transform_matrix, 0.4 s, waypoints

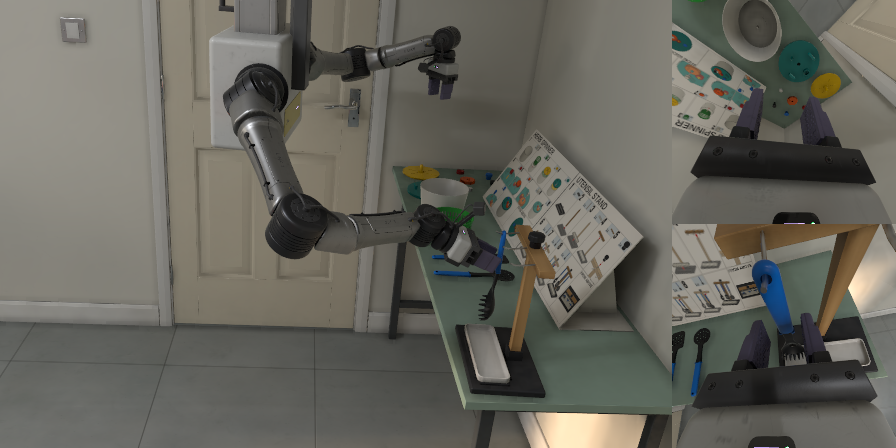R 613 -311 225, 91 10 -41, 11 -99 1, 40. L 472 501 393, -1 1 -100, -66 75 1, 48. Base. Camera 426 -1742 932, -11 90 -42, 99 14 6
right matrix: 0.403 0.113 0.908 0.613 0.052 -0.994 0.101 -0.311 0.914 0.006 -0.407 0.225; gripper: 0.040
left matrix: -0.755 -0.656 -0.008 0.472 -0.656 0.755 0.008 0.501 0.000 0.011 -1.000 0.393; gripper: 0.048
base: 0.000 0.000 0.000

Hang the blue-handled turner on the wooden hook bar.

right matrix: 0.451 0.042 0.891 0.578 -0.123 -0.986 0.109 -0.287 0.884 -0.159 -0.440 0.235; gripper: 0.044
